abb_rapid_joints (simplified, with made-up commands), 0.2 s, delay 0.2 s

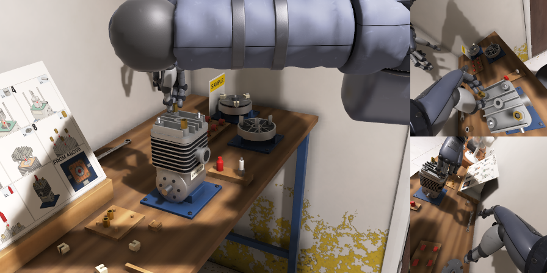R joints 107 57 -113 75 131 -60 -55, 600 -326 1092, 0 0 -100, 48 88 0, 96, tips 15 -12 123, 24 104 125, 7 106 125, -10 40 66, -21 39 59. L joints 90 19 -99 88 112 -50 -36, 493 -62 1019, 0 1 -100, 10 99 1, 19, tips 15 -30 124, 24 -63 126, 6 -64 125, -10 -41 66, -22 -40 60. Torso joints 756. Base. Camera 175 841 1380, 24 -88 -42, -97 -25 -1
T_ROB_R: MoveAbsJ [107.2,56.5,-112.8,74.8,130.7,-60.3,-54.7], v10, fine, tool0;
T_ROB_R: g_MoveTo 96.0;
T_ROB_R: Set_thumb [15.3,-12.1,122.7];
T_ROB_R: Set_index [23.6,103.6,125.1];
T_ROB_R: Set_middle [6.5,105.8,125.3];
T_ROB_R: Set_ring [-9.8,40.4,65.9];
T_ROB_R: Set_little [-21.0,39.3,59.4];
T_ROB_L: MoveAbsJ [90.5,19.5,-98.8,88.1,111.8,-49.8,-36.4], v10, fine, tool0;
T_ROB_L: g_MoveTo 18.9;
T_ROB_L: Set_thumb [15.2,-29.8,124.4];
T_ROB_L: Set_index [24.2,-63.5,125.5];
T_ROB_L: Set_middle [5.8,-63.9,125.1];
T_ROB_L: Set_ring [-9.7,-40.6,65.9];
T_ROB_L: Set_little [-21.6,-39.5,59.6];
Set_torso [756.2];
Set_base [0.0,0.0,0.0];

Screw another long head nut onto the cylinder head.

T_ROB_R: MoveAbsJ [107.5,56.5,-112.8,74.9,130.6,-60.5,-54.4], v10, fine, tool0;
T_ROB_R: Set_thumb [15.2,-12.2,122.7];
T_ROB_R: Set_index [23.7,105.3,124.4];
T_ROB_R: Set_middle [6.6,106.0,125.3];
T_ROB_R: Set_ring [-9.8,40.5,66.0];
T_ROB_R: Set_little [-20.6,39.3,59.3];
T_ROB_L: MoveAbsJ [101.6,20.1,-112.1,101.3,85.0,-34.7,20.7], v300, fine, tool0;
T_ROB_L: g_MoveTo 19.5;
T_ROB_L: Set_thumb [15.3,-29.8,124.4];
T_ROB_L: Set_index [24.2,-64.0,125.5];
T_ROB_L: Set_ring [-9.8,-40.6,65.5];
T_ROB_L: Set_little [-21.4,-39.3,59.1];
Set_torso [754.5];
Set_base [0.1,0.0,0.0];
